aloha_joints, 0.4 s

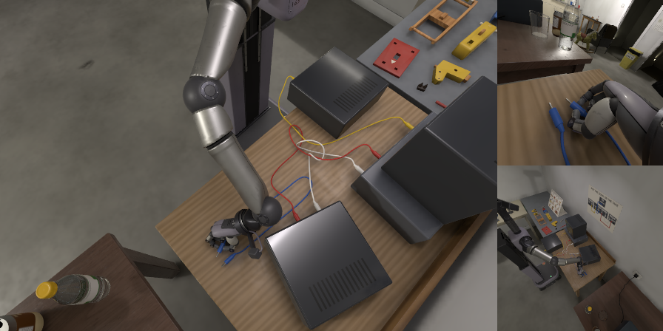R joints 63 65 84 60 53 82 -10, 400 -593 783, 22 -43 -87, -87 -48 2, 3, tips 14 26 90, 15 48 92, 5 37 56, -9 35 50. Torso joints 777. Base. Camera 529 -597 1560, -29 27 -92, 71 70 -2
[1.103, 1.142, 1.463, 1.047, 0.929, 1.438, -0.180, 0.04, 0.014, 0.026, 0.090, 0.015, 0.048, 0.092, 0.005, 0.037, 0.056, -0.009, 0.035, 0.050, 0.777, 0.000, 0.000, 0.000]

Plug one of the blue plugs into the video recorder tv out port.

[1.222, 1.297, 1.462, 1.541, 0.814, 1.607, 0.002, 0.00, 0.015, 0.031, 0.089, 0.016, 0.044, 0.090, 0.005, 0.038, 0.055, -0.009, 0.036, 0.049, 0.777, 0.000, 0.000, 0.001]
